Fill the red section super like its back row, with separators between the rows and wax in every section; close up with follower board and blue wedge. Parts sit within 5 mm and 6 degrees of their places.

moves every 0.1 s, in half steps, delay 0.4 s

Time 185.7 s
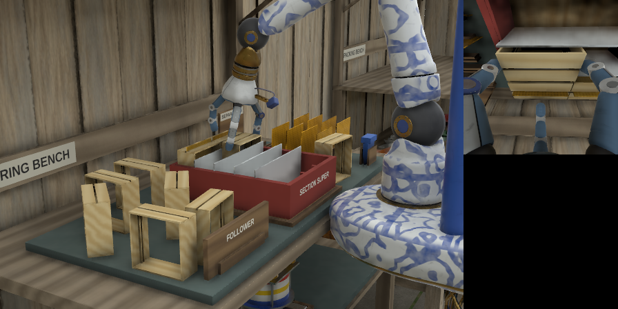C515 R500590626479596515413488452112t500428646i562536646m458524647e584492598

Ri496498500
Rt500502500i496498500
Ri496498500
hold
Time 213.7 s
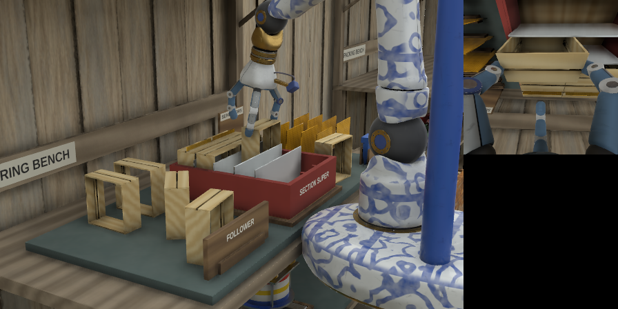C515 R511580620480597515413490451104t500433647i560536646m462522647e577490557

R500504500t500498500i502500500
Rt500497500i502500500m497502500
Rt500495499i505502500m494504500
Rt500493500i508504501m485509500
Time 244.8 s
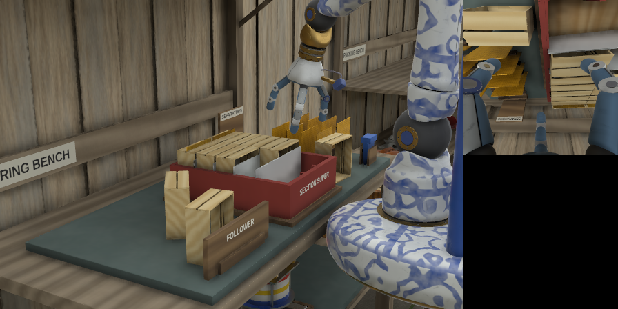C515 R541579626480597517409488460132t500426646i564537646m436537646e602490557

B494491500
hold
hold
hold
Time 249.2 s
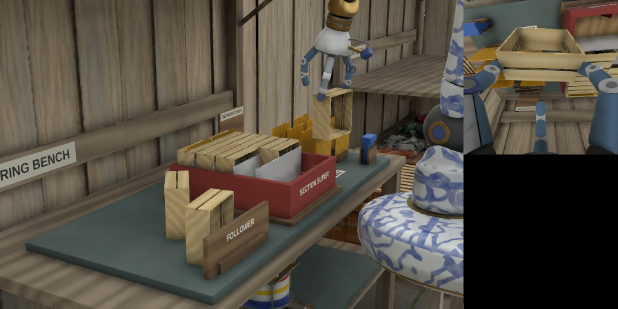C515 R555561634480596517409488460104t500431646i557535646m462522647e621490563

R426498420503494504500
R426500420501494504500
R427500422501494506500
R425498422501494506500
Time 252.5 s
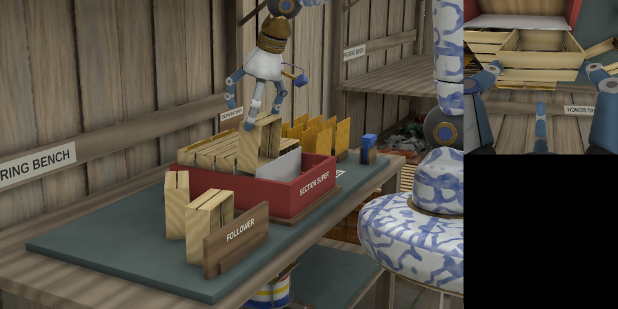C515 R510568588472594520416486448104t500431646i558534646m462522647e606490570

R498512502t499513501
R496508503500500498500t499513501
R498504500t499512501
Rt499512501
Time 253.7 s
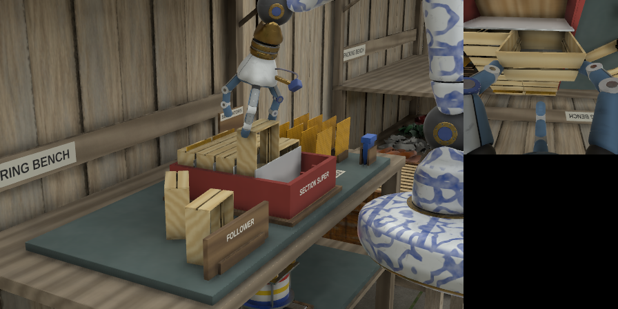C515 R508573590476596517415488449104t500431646i558534646m462522647e602490573

R500536500t499507501i492492501
R500528502t500501500i499498500
R502516500t500499500i501500500m499500500
R500506500t500499500i501500500m498501500
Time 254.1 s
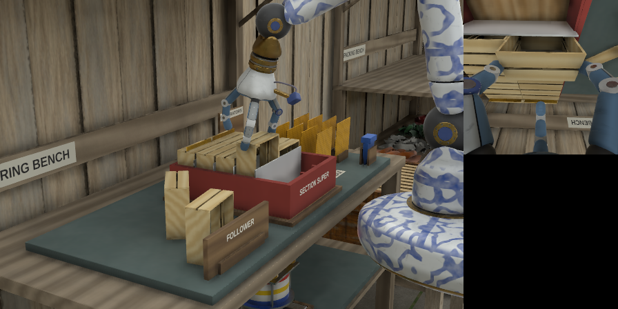C515 R508581590477596516414488450104t500431646i558534646m462522647e599491575

Rt500498500i502500500m497502500
Rt500498500i502501500m497502500
Rt500496500i506503500m491505500
Rt500493500i510505501m482510500
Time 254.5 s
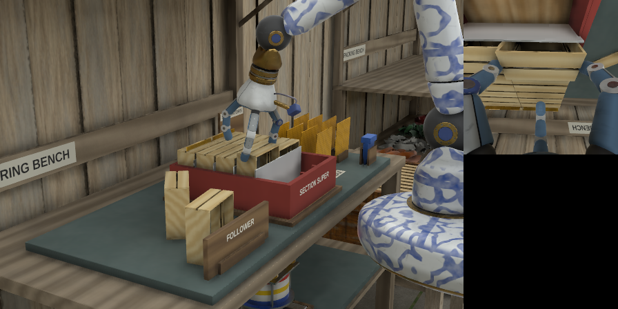C515 R508586590477596516414488450107t500430646i560536646m462522647e597491576

Rt500496500m478513500
Rt500500501i502501501
Rt500503500i498498500
Rt500503500i496498500
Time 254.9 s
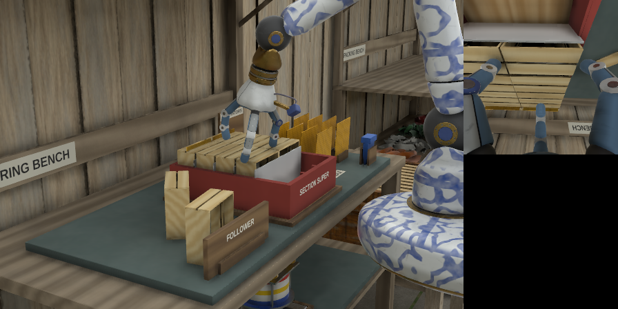C515 R508586590477596516414488450118t500426646i564538646m455526647e597492576

Rt500502500i496498500
Ri497498500
hold
Ri499499500
hold
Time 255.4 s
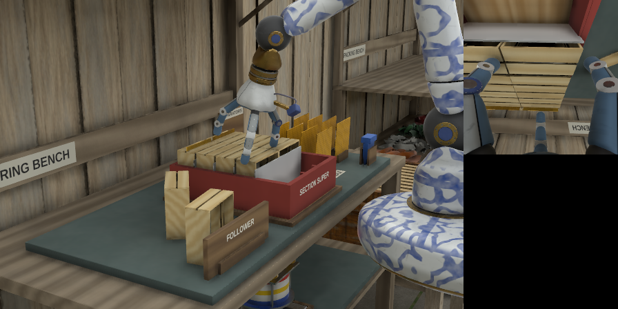C515 R508586590477596516414488450136t500425646i568539647m436537647e597492576

R500492498
R495474495500498500500
R483464485500492500500
R466472470500484498500
R447486455500476498500
R430494440500470498500
R420500429498466500500
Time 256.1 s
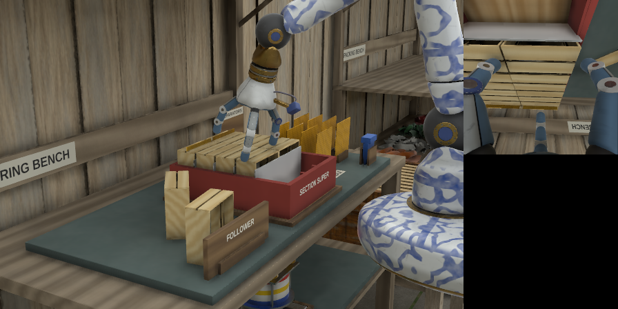C515 R508584590477596516415488449132t500426646i564537647m436537647e597491575

R417502426498462500500e425530524
R415502424498462498500
R415500426498462498500
R417504426498464500500
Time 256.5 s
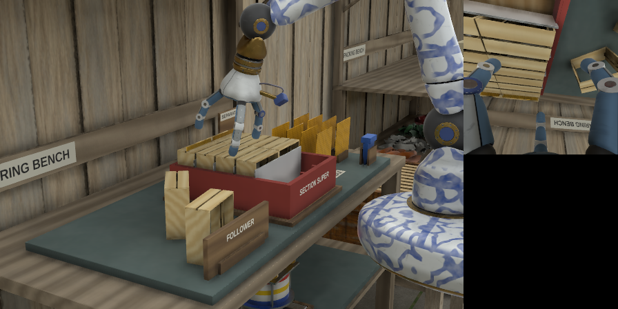C515 R498580580476596512424489436132t500426646i564537647m436537647e590493578

R425510435498466500500
R437518447498472500500
R452532460
R469534473
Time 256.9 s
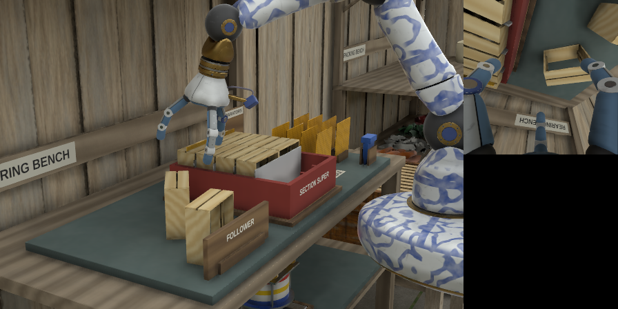C515 R480580565476597504443489418132t500426646i564537647m436537647e573501581

R485520486500500502500
hold
R500500502
hold
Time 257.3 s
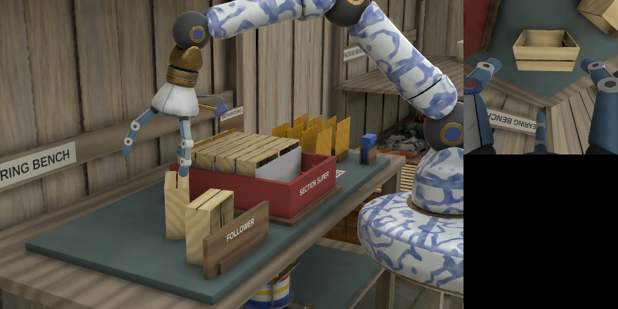C515 R467584553476597499459489409132t500426646i564537647m436537647e558511579

hold
R498506502498502502500
R499512504
R499518504
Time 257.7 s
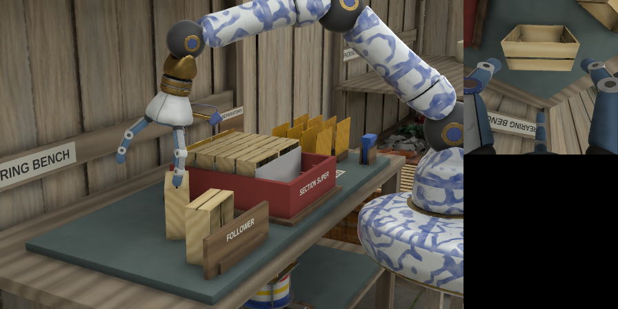C515 R465587551476597499460489409132t500426646i564537647m436537647e556513578

R498522502
R500522500
R502516500t500503500i498499500m502499500
R500508500t500508500i493496500m507496500
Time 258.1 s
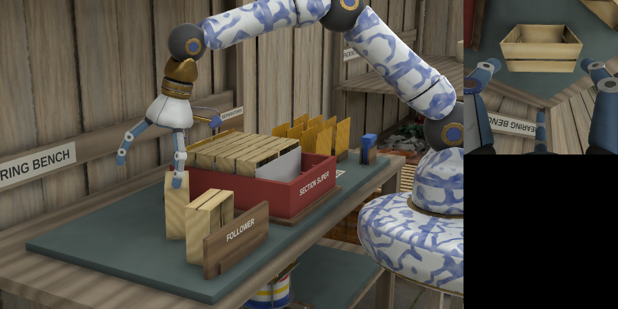C515 R464588551474597498459488410132t500426646i564537647m436537647e556513579

R500504500t500511500i490494500m510494500
Rt500508500i495497500m510494500
Rt500496500i503500500m510494500
Rm510494500
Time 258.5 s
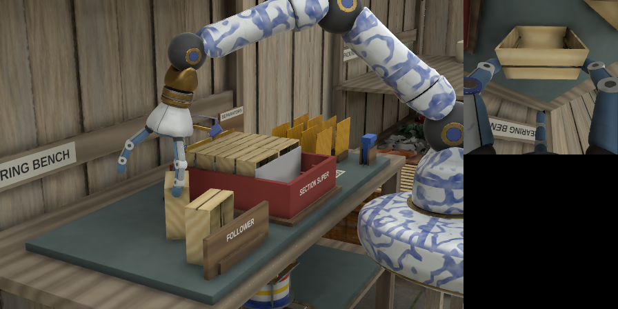C515 R464592552474597498459488410129t500428647i563536647m437536647e555514579

Rt500501501i495495501m501499500
Rt500509501i487492501m505498500
Rt500514501i482490501m509495500
Ri486490501
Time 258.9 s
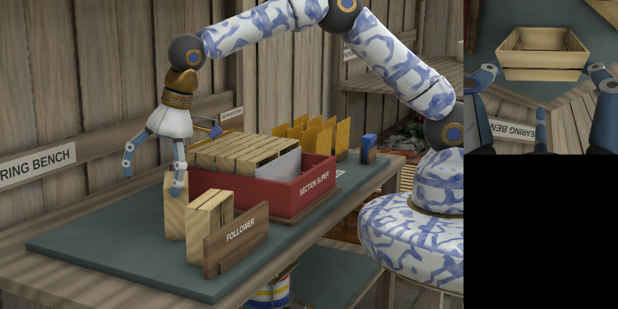C515 R464593552474597498459488410117t500430646i562537646m450529647e555514579

Ri488487501
Ri490485501
Ri490484501
hold
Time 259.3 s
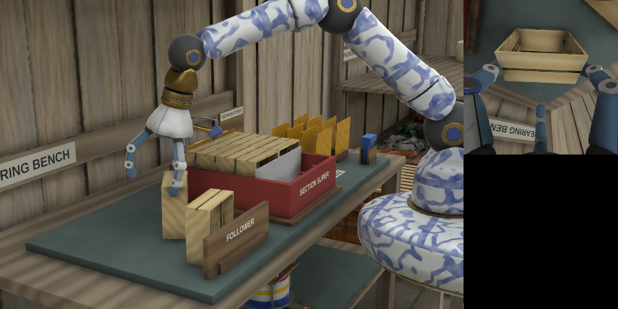C515 R464593552474597498459488410107t500432647i556537646m458525647e555514579

hold
R502474500
R504446499i490484501
R506426501500502500500
R512422508502504500500
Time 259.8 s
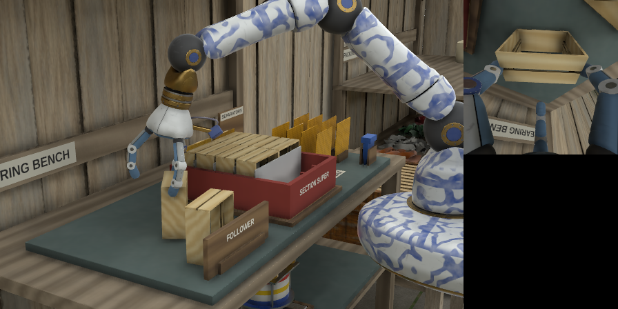C515 R464593552474597498459488410104t500432647i556537646m461522647e555514579

R531426523502510500500
R554432539500516500500
R568434550500520500500t499511501i491484501
R573438554500522500500
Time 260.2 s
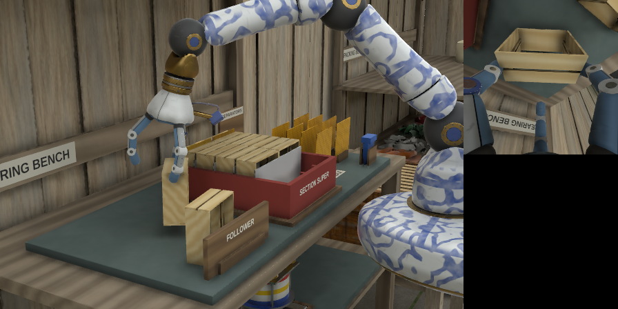C515 R465584552474597499458488410104t500432646i556536646m461522647e558512579

R578446557502524500500
R580456560502524500500
R585472562500524500500
R589486565500526498500
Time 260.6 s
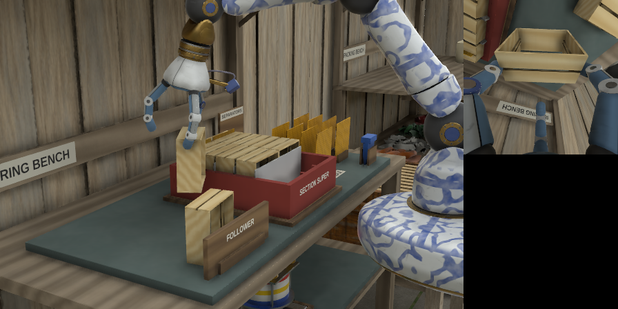C515 R475569559474597502450488414104t500431646i557536646m461522647e569503579

R592496566500528498500
R592498568500528500500
R592498568502526500500
R590498567502526500500
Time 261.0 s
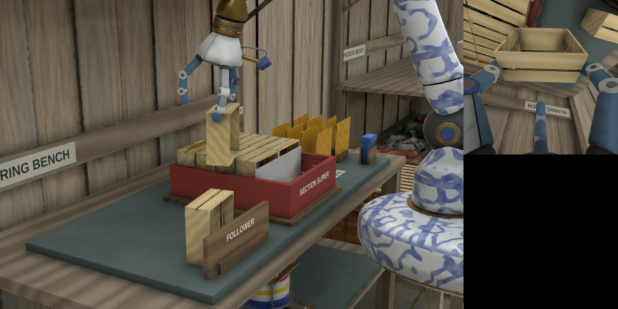C515 R491560571473596507436487424105t500431646i558535646m461522647e588494578

R589500565500526500500
R591498564500524498500
R589500561502514498500
R577504555
